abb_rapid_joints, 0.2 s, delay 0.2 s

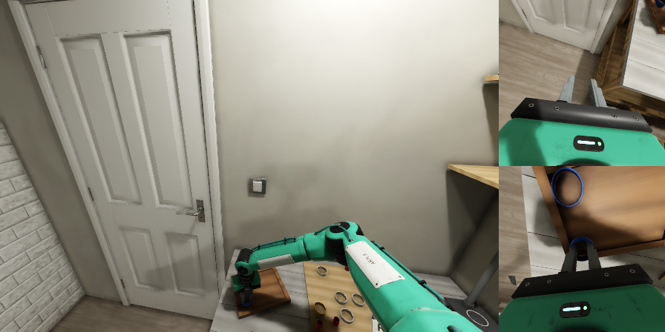R joints 70 35 -108 79 78 -59 60, 608 -236 811, 0 0 -100, -17 -99 0, 20. L joints 38 58 -92 125 -7 -52 76, 434 190 863, 63 -27 -73, -40 -91 -1, 30. Torso joints 774. Base. Camera 140 -38 1605, 85 -38 -35, -41 -91 0
T_ROB_R: MoveAbsJ [70.4,35.0,-107.6,78.8,77.8,-59.3,59.6], vmax, fine, tool0;
T_ROB_R: g_MoveTo 20.1;
T_ROB_L: MoveAbsJ [37.9,57.8,-92.3,124.9,-6.6,-51.7,75.6], vmax, fine, tool0;
T_ROB_L: g_MoveTo 29.9;
Set_torso [773.9];
Set_base [0.0,0.0,0.0];

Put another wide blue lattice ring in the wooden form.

T_ROB_R: MoveAbsJ [69.9,34.6,-107.5,77.9,77.8,-59.0,59.2], vmax, fine, tool0;
T_ROB_R: g_MoveTo 24.4;
